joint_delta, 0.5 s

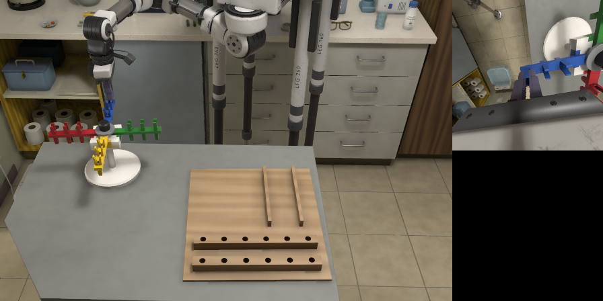R joints 103 100 -81 113 -77 94 -110, 551 -317 184, 0 1 -100, 86 51 0, 8. Torso joints 677. Base. Camera 1532 569 1030, -69 -34 -64, -44 90 0

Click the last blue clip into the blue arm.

R498482475502479484498497 B500500500
